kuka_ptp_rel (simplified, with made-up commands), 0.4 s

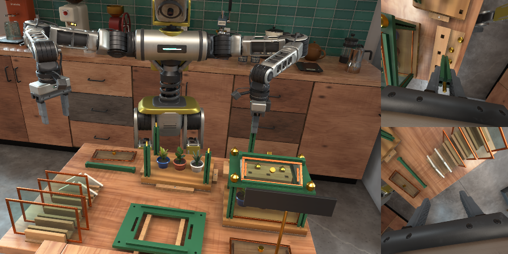R joints 124 71 -121 99 -79 90 -26, 420 -390 282, 0 0 -100, 78 -62 0, 66. L joints 110 68 -117 119 -88 80 -55, 375 295 207, 0 1 -100, -97 24 0, 19. Torso joints 479. Base. Camera 1379 -76 735, -88 12 -46, 11 99 5

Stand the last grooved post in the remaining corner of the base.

L: PTP_REL {A1 -2.37, A2 -10.80, A3 2.46, A4 9.23, A5 -0.78, A6 -2.48, A7 19.77}
L: GRIP(0.3)
